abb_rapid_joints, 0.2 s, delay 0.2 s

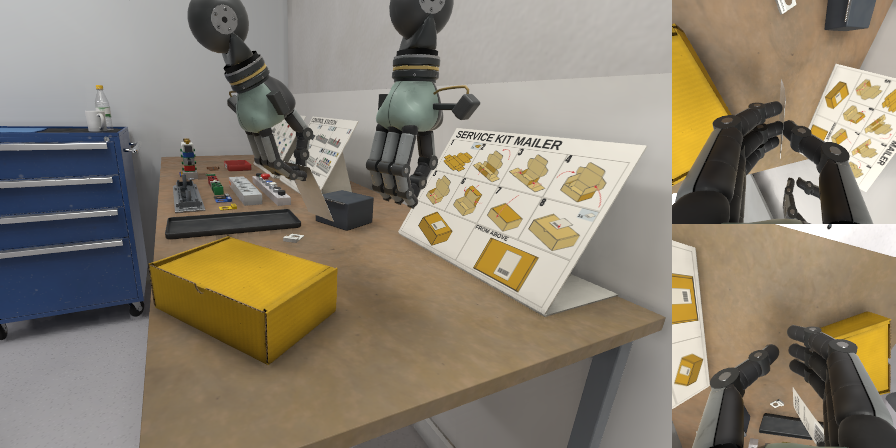R joints 112 21 -127 83 -63 23 -31, 614 -173 197, 0 -1 -100, -100 -3 0, 10, tips 0 -15 145, 23 13 147, 0 13 146, -23 13 146. L joints 110 8 -114 112 -71 -20 14, 549 11 213, 52 1 -85, 85 2 52, 0, tips 0 6 143, 23 -11 147, 0 -7 143, -23 -12 147. Torso joints 787. Base. Camera 218 -512 310, 59 74 -31, 79 -62 3
T_ROB_R: MoveAbsJ [111.9,21.4,-127.4,83.3,-63.4,23.0,-31.3], vmax, fine, tool0;
T_ROB_R: g_MoveTo 10.2;
T_ROB_R: Set_thumb [0.0,-14.9,144.7];
T_ROB_R: Set_index [23.0,12.8,146.7];
T_ROB_R: Set_middle [0.0,13.0,146.2];
T_ROB_R: Set_ring [-23.0,12.5,146.0];
T_ROB_L: MoveAbsJ [109.8,8.3,-113.8,111.9,-70.9,-20.3,14.0], vmax, fine, tool0;
T_ROB_L: g_MoveTo 0.0;
T_ROB_L: Set_thumb [0.0,5.7,143.5];
T_ROB_L: Set_index [23.0,-11.1,146.7];
T_ROB_L: Set_middle [0.0,-6.6,143.4];
T_ROB_L: Set_ring [-23.0,-11.8,146.5];
Set_torso [786.7];
Set_base [0.0,0.0,0.0];

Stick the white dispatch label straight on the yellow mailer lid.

T_ROB_R: MoveAbsJ [111.8,21.3,-127.5,82.8,-63.3,23.1,-31.5], vmax, fine, tool0;
T_ROB_R: g_MoveTo 10.3;
T_ROB_R: Set_thumb [0.0,-15.2,144.6];
T_ROB_R: Set_index [23.0,13.1,146.0];
T_ROB_R: Set_middle [0.0,13.3,146.3];
T_ROB_R: Set_ring [-23.0,12.9,146.1];
T_ROB_L: MoveAbsJ [109.6,8.2,-113.8,111.5,-70.7,-20.2,13.7], vmax, fine, tool0;
T_ROB_L: Set_thumb [0.0,-9.3,134.8];
T_ROB_L: Set_index [23.0,-11.0,147.0];
T_ROB_L: Set_middle [0.0,10.9,134.1];
T_ROB_L: Set_ring [-23.0,-11.7,147.0];
Set_base [-65.7,-78.4,7.9];
